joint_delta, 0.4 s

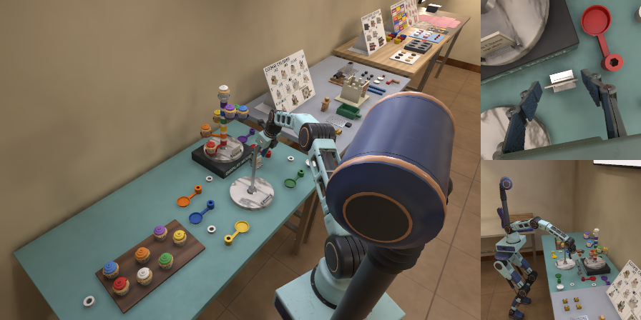R joints 23 66 8 52 4 48 -38, 745 -195 59, 30 9 -95, 26 -96 0, 76. Torso joints 327. Base. Camera -187 472 996, 65 -40 -64, -49 -87 4

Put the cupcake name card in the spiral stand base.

R498512499487499502500451 B500500500
